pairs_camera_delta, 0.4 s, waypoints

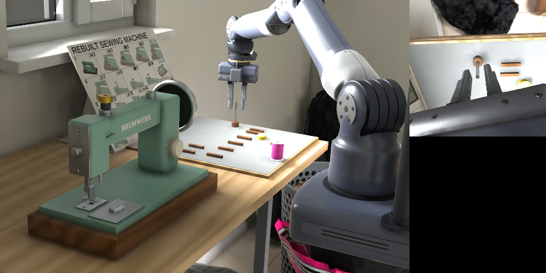R 94 -94 1950, -5 96 29, 97 11 -20, 24. Base. Camera 558, 4 -95 -29

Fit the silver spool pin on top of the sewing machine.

position x=+0 y=+6 z=+2
